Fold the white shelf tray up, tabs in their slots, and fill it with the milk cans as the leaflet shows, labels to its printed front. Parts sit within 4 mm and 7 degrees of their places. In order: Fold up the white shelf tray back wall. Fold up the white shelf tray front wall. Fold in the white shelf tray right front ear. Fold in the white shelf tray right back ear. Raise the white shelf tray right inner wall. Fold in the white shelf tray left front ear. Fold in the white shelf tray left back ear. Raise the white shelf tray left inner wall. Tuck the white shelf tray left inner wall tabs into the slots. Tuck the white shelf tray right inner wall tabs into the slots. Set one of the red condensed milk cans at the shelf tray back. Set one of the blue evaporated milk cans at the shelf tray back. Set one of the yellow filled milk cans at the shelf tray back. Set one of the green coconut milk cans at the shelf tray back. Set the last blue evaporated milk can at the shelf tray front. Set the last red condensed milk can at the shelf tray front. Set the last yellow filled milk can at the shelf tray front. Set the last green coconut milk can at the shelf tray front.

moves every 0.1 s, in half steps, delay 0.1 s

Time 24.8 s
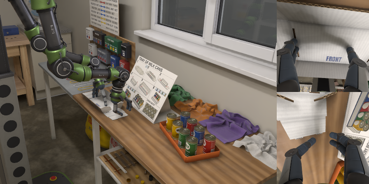C525 R485701621531591526571460558036t500473646i512526647m488526647e412616572 L443708672501600501557500418126t500575646i512426646m488427647e361611660

hold
hold
hold
R500516502 Lm500519505
R497526505
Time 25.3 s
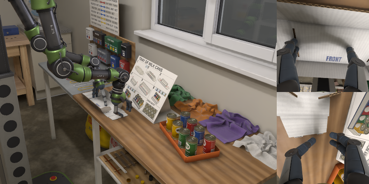C525 R485702621531591527569459559036t500473646i512526647m488526647e412616572 L443708672501600501557500418126t500575646i512427647m488427647e361611660

R494526510 Lt500489504i500506503
R493514514
R495500512 Li500506502
R497492507 Lm500518506
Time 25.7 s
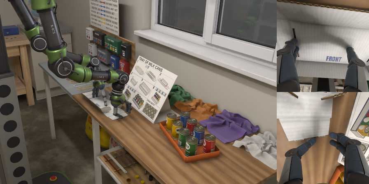C525 R484705622531591526569459559035t500473645i512526647m488526647e413616572 L443708672501600501557501418126t500574646i512427647m488427647e361611660

R502490500 Lm500518505
R507494494 Lt500490503
R507506494
R503514497
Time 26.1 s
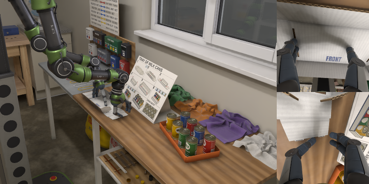C525 R484704621531591526569459559035t500473645i512526647m488526647e413616572 L443708672501600501557500418126t500574646i512426647m488427647e361611660

R497514507
R495506512 Lm500517505
R495486512507500504500
R497468507515500511500 Lt500490504i500505502
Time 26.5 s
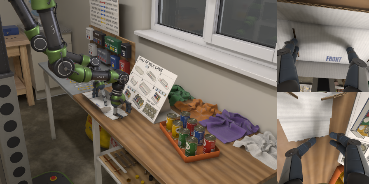C525 R484705622531591526569459559035t500473645i512526647m488526647e413616572 L443708672501600501557501418126t500575645i512426647m488427647e361611660

R497456507522500515500 L486534495m500517505
R494454510525500519500 Lm500517505
R490456517525500519500
R487456522525500517500
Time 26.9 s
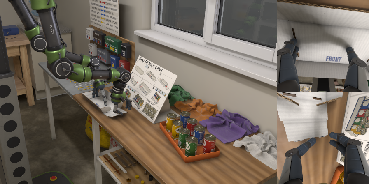C525 R483698622524590537572458555035t500473645i512526647m488526647e412616570 L443708672501600501557500418126t500574646i512426646m488426647e361611660

R480456529
R474456537510506508500 Lt500491504
R467460543501532506500
R463466544496562509500 Lm500516505
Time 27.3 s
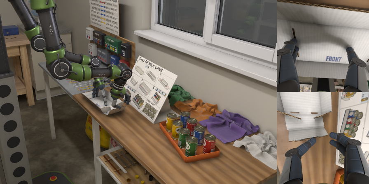C525 R480691627520588544576458550035t500473645i512526647m488526647e409616569 L443708672501600501557500418126t500574646i512426647m488427647e361611661

R463476544490584519500 Lt500492503
R463486542487594530500t500498501
R468502540485594541500
R472518537484588547500
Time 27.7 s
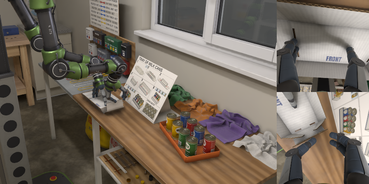C525 R474686634527592528594469512035t500473645i512526647m488526647e409616570 L443708672501600501557500418126t500575646i512426647m488427647e361611661

R478532530489580550500 Lm500515505
R484540520494570545500t500498500
R494546508496560536500 Lt500492503
R502550500498548525500
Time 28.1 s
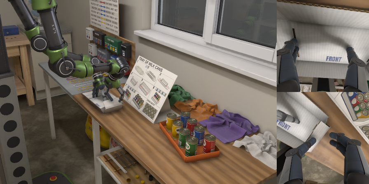C525 R470691638510599513595495469035t500473646i512526647m488526647e415615575 L443708672501600501557500418126t500575646i512426647m488427647e361611660

R500550502497532515500
R494550510 Lm500514504
R493548512
R494542508t500500502 Lt500492503
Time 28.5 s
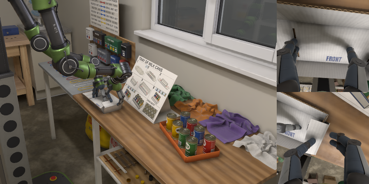C525 R469695640502599513588505453038t500470644i512526647m488526647e419614577 L443708672501600502557501418126t500575646i512426647m488427647e362611661

R497514497493506496500t500503502 Lt500492503m500513504
R501480487491510496500t500506502 Li500504502
R504452483487516497500t500508501 Lm500512504
R504432483487522497500t500507500
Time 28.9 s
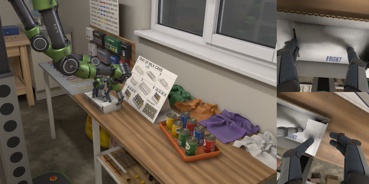C525 R468695640501599511586504449038t500470646i512526647m488526647e416615575 L443708672501600501557501418126t500575645i512426647m488427647e361611660

R502428489485532499500
R497438495486536503500
R496460499490528502500
Rt500498500 Lt500493503m500512504
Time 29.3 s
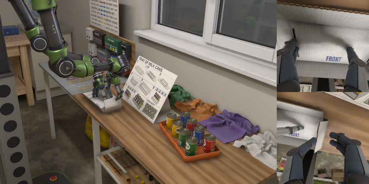C525 R468683638502600503575500434033t500475646i512526647m488526647e413616573 L443708672501600501557501418126t500575646i512426647m488427647e361611660

R500494500498506500500t500498499
hold
hold
R502502501t500499500
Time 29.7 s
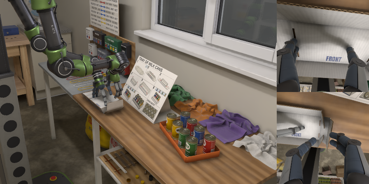C525 R468682638502600501572500431035t500473645i512526647m488526647e412616573 L443708672501600501557500418126t500575646i512426647m488427647e361611660

R500502502500502500500 L486522495t500490500i500510500m500503501
R499500504498506500500 L486500495t500488500i500512500m500501500
R494498510496512499500 L485468499i500512500m500499500
R484498518496520499500 L483432508503500505500t500485501i500499501
R468500530493526497500 L470406519507500504500t500487500
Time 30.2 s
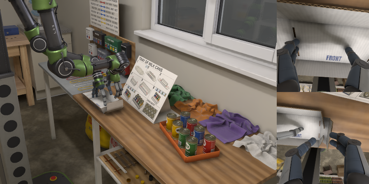C525 R468682639502600500569499428035t500473645i512526647m488526647e412616572 L442706672499600501556502417117t500565645i512436647m488426647e357613659

R453508544493530497500 L444404525t500488500
R445526556495524497500 L415426530t500488500
R445548562498516499500 L390456538t500487500
R453572554 L377482543t500488500
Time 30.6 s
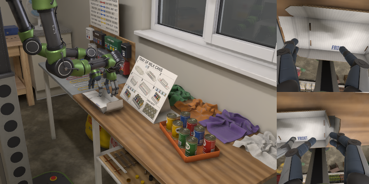C525 R461684646503600496558495419035t500473645i512526647m488526647e410616573 L432692676498600504556505418106t500550645i512428647m488426647e344615655

R466588539 L371502545t500488500
R478596520502500500500 L374518540t500488500
R489594507 L379536535t500488500
R494580499 L405538524t500496499i500504501m500505501
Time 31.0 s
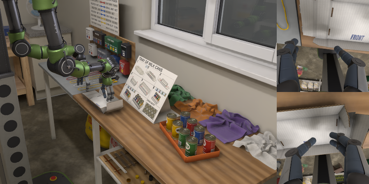C525 R456698653503600495556495417035t500473645i512526647m488526647e412615577 L412692684498600504556504418092t500536646i512428647m488426647e331616649

R498562499 L441528512t500487497i500515503m500516503
R500548498 Lt500496500i500507500m500507500
R500536500 Li500509499m500508499
R501534496 L498502500i500506498m500506498
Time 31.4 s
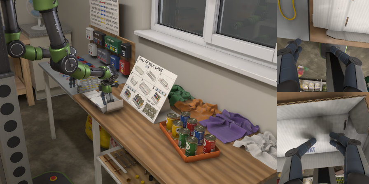C525 R455707653502600497557496418033t500475644i512526647m488526647e415614580 L402696686498600504556505417072t500526644i512438648m488437648e328616647

Rt500496502 Li500508499m500508499
Li500510499m500509499
Rt500495503 Li500511499m500510499
Rt500494503 Li500511500m500511500
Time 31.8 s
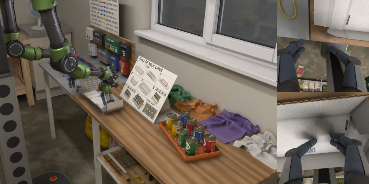C525 R455707653502600498557497418033t500476643i512526646m488526646e415614580 L401696686498600504556505418064t500528645i512448647m488446647e328616647

Rt500494504 Li500512500m500512500
Rt500493504 Li500513500m500512500
Rt500492504 Li500512500m500512500
Rt500491504 L505502503i500512500m500512500
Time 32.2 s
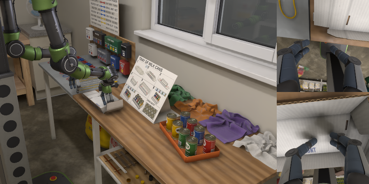C525 R455707653502600498557497418033t500476644i512526646m488526646e415614580 L401696686498600504556505418050t500528645i512462646m488459647e328616647

Rt500490504 L509504504i500510500m500512500
L510504506i500505500m500505500
Rt500489505 Li500504500m500505500
Rt500488505 Lt500493498i500505499m500505499
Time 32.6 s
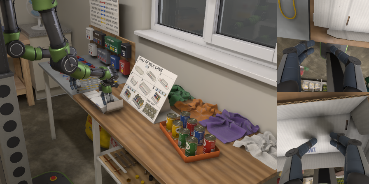C525 R455707653502600498557498418033t500476644i512526646m488526646e415615580 L402696686498600504556505418040t500528645i512472647m488470647e329616648

Lt500485495i500511497m500511497
Rt500487504 Lt500497500i500502500m500502500
Rt500486504 Lt500506502i500498501
R501534494t500485504 L504508501i500495502
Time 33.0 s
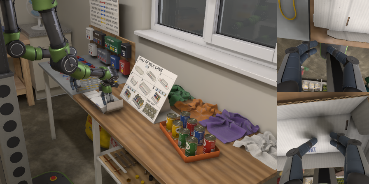C525 R455707653501600499557498418032t500476645i512526647m488526647e415615580 L402696687498600504556505418025t500519643i512478645m488477645e329616648

R496534491t500484504 L500532502
R491536490 L505552505
Rt500483504 L526546523i500499500
Rt500482504 L549526536
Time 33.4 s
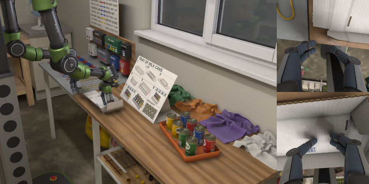C525 R455707653502600499557498418032t500476645i512526647m488526647e415615579 L402702687497600504556505418036t500528646i512474647m488474646e332616650

L564498534
Rt500481504 L565482522
Rt500480504 L562476502
Rt500479504 L558478484
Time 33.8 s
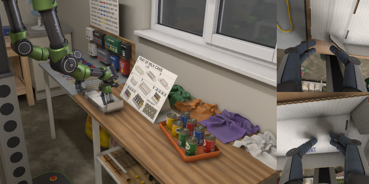C525 R455707653502600499557498418032t500476645i512526647m488526647e415615579 L412702691497600504556505417036t500527645i512474647m488474646e340616655

L550488470
Rt500478504 L541496457
Rt500477504 L528506452
L519506460
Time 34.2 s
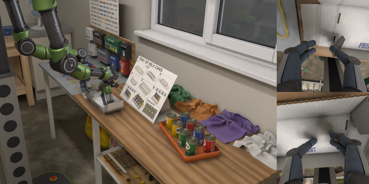C525 R455707653502600499557499418033t500476645i512526647m488526647e414615579 L420699686497600505556505418036t500527645i512474647m488474646e342616656

Rt500476504 L521488493t500502500
L531466534
Rt500475504 L547454577
Rt500475503 L560458607
